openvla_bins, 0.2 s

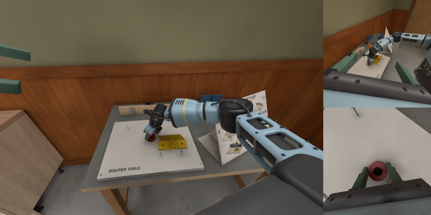R -70 165 718, -29 66 70, 55 -48 68, 51. L -261 -71 215, 74 2 67, 49 65 -57, 110. Base. Camera 592, 0 -82 -57

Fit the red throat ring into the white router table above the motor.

128 130 129 128 128 128 95 128 128 128 128 128 128 255 128 128 128
